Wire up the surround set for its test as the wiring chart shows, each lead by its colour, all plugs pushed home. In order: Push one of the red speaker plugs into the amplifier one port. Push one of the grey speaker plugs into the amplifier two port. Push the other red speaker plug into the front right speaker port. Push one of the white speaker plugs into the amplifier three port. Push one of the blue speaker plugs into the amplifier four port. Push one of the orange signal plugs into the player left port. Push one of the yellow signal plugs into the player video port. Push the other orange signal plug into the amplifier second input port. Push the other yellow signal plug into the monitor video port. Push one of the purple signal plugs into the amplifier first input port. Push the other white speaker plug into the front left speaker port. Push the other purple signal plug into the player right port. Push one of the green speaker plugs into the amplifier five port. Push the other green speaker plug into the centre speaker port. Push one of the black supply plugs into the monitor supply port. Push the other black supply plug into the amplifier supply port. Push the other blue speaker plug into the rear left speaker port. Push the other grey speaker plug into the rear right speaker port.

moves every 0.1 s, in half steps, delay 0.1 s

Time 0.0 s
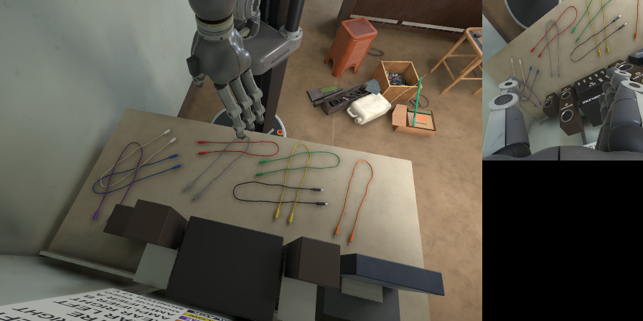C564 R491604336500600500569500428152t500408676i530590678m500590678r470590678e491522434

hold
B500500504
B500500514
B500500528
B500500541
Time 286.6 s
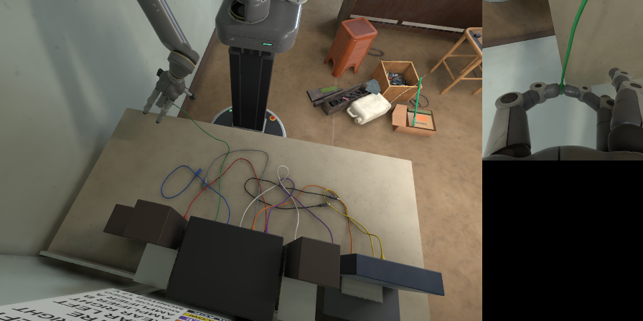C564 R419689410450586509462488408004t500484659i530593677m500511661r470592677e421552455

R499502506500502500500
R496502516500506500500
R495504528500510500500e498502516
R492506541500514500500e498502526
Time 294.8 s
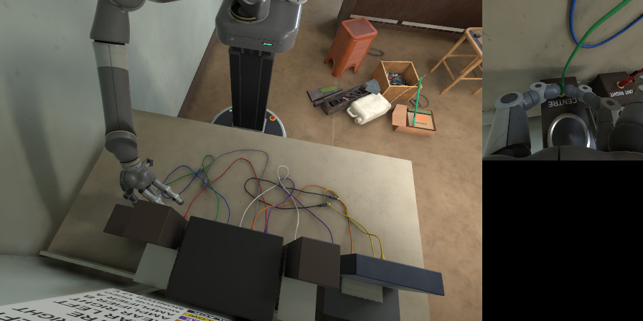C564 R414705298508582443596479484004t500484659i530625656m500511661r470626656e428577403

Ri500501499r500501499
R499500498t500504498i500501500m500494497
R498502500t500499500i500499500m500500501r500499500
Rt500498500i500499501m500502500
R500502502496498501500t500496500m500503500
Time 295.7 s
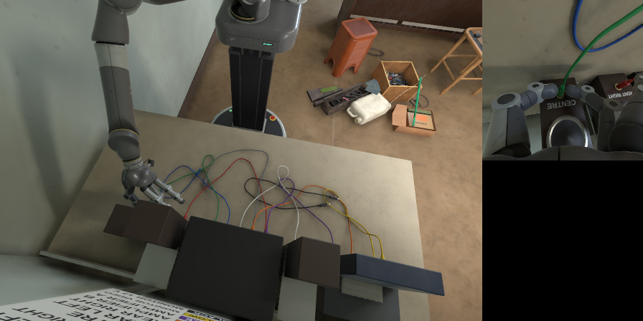C564 R414707299509578437597479489014t500479658i530625656m500516661r470622660e424581408

R503504503484494500500t500501500r500503497
R501504504487496501500m500499500r500501499
R501502502492496500500
hold
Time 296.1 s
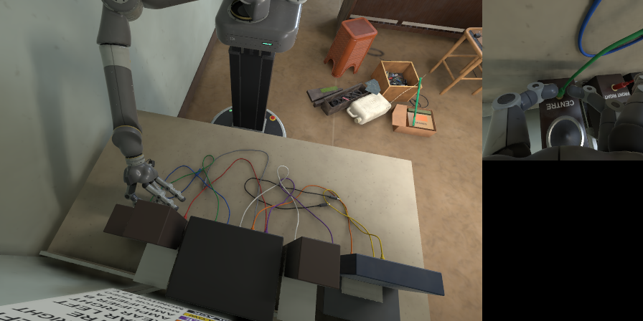C564 R414707300511571430598480495015t500480658i530625656m500518660r470625657e417591420

hold
hold
Rt500504500m500495500
Rt500505500
Rm500495500
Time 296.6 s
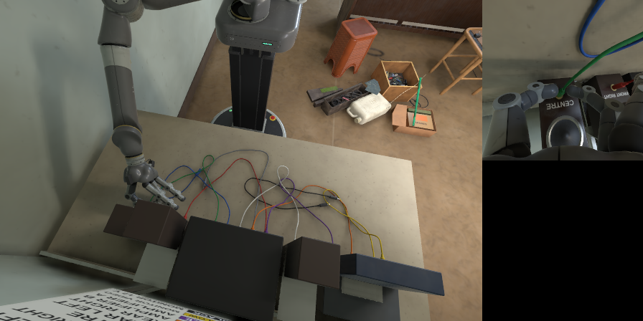C564 R414707299512570430598480496013t500481658i530625656m500517660r470625657e417593421

Rt500504500m500494500
Rt500501498i500499501m500495497r500499501
Rt500508495i500495504m500486492r500495504
Rt500513492i500493506m500479486r500493506
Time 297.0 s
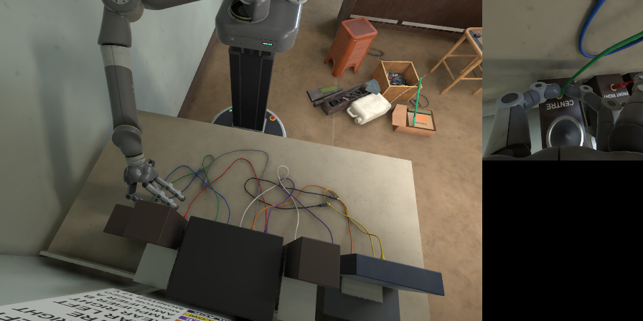C564 R414707300512570430598480496005t500484659i530625656m500512661r470625657e417593421

Rt500515491i500492506m500478485r500493506
Ri500492506m500479486r500492506
Ri500492506r500492506
R502498499500500500500i500492505r500492506
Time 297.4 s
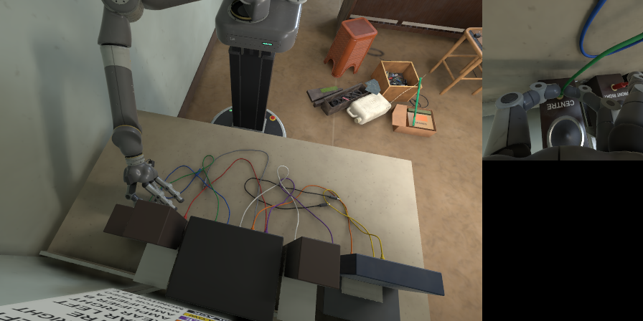C564 R414707300512570430598480496003t500484658i530616663m500511660r470617663e417593421

Ri500492505m500478486r500492505
Ri500492505r500492505
Ri500492504r500492505
Rt500515491i500493504r500492504
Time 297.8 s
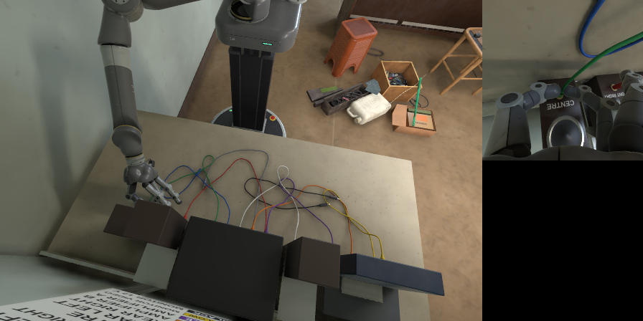C564 R414707300511570430598479495003t500484658i530607669m500510660r470607670e417593421

Ri500493504
R501498496
R501498494i500495503r500495502
R500498490e500508500
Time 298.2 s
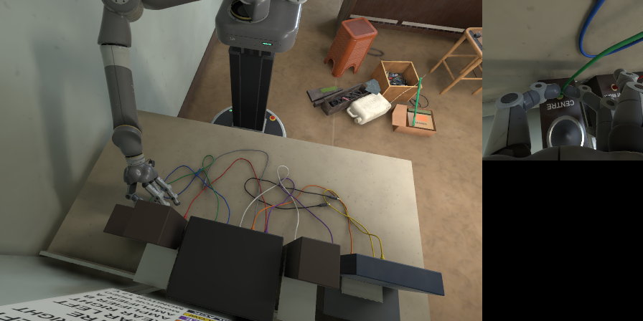C564 R414707300511570430598479495003t500484658i530599674m500510660r470599674e417593421

R500496484e501510496
R498494481
R497494477
R497494477
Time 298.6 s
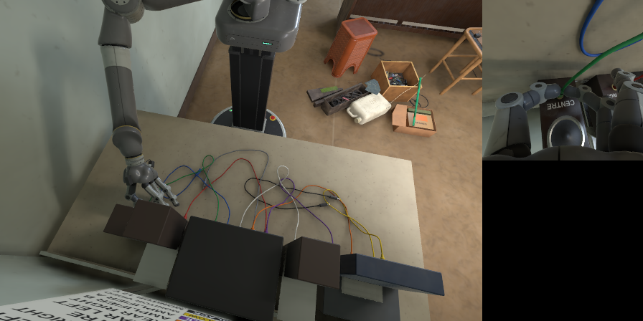C564 R414707299512570430598479495003t500484658i530596676m500511660r470595676e417594421

R497494479
hold
hold
R498496483t500513492i500502499m500481488r500502499
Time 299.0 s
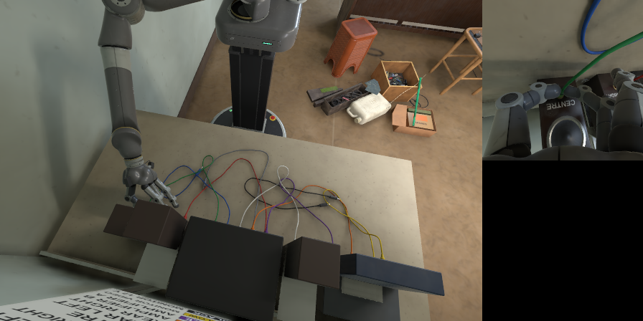C564 R414707298512571430598479495003t500485658i530596676m500511660r470595676e417594420

R497496485t500505496i500513493m500492494r500514493
R498496489t500495499i500521487m500506499r500517491
R499498496500500500500t500492500i500525483m500511501r500521487
R500498500t500491501i500518487m500512502r500516489
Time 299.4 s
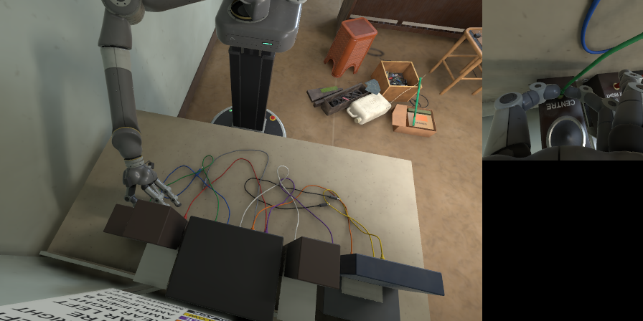C564 R414707297512570430598479495007t500483657i530610668m500513658r470609669e417594420

R502496509t500493501i500509493r500513490
R501486515t500497501i500504497m500503501
R502478519
R507470530t500501500m500499500
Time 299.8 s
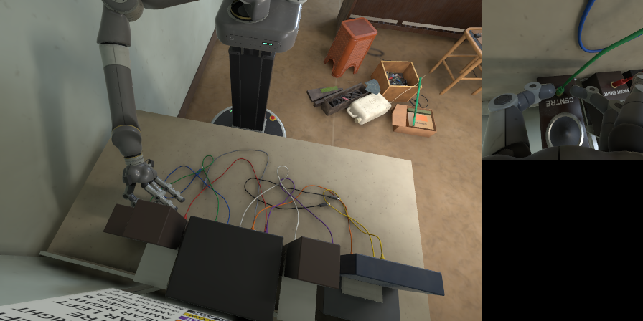C564 R414705299511570430598479495024t500475658i530624657m500523660r470624658e417593421

R510464544t500501500r500501499
R511466550
R511472548
R509482533
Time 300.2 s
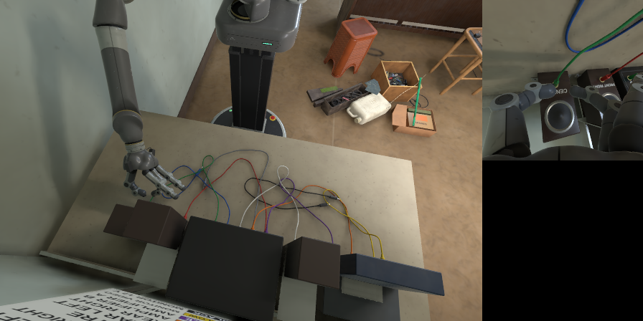C564 R416699308511570430598479495023t500476658i530625657m500522660r470624658e415584429

R504490517
R503498507
hold
hold
hold
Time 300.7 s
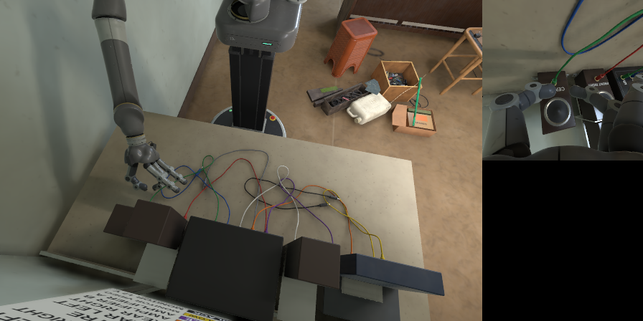C564 R417696312512570430598479495023t500476658i530625657m500522660r470623658e414581434

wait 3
Re498506510
hold
Re497508512
hold
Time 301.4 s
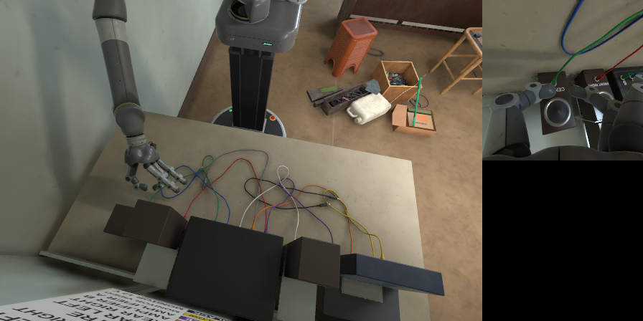C564 R417696313512571430598479495023t500476658i530625657m500522660r470623658e414582435

hold
Re496512507
hold
Re497512514
